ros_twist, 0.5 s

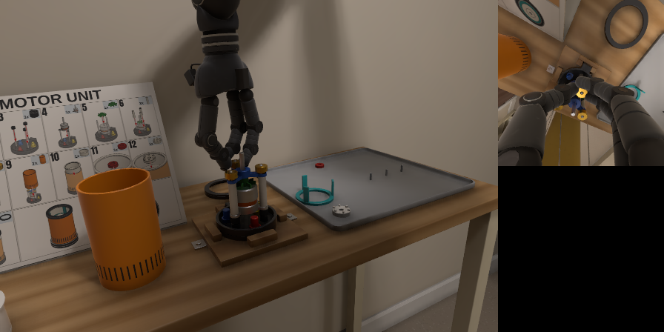R 586 -61 134, 0 0 -100, 8 -100 0, 2, tips 0 -15 175, 15 0 172, -15 18 177. Base. Camera 163 308 307, 68 -66 -32, -71 -70 -7

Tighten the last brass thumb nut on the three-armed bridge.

twist: {linear: {x: -0.005, y: -0.011, z: 0.001}, angular: {x: 0.00, y: 0.01, z: -1.70}}
gripper: {position: 0.000}
thumb: {thumb_x: 0.000, thumb_y: -0.022, thumb_z: 0.011}
index: {index_x: 0.000, index_y: 0.012, index_z: 0.005}
middle: {middle_x: 0.000, middle_y: 0.018, middle_z: 0.008}
cmd_vel: {linear: {x: 0.000, y: 0.000}, angular: {z: 0.000}}
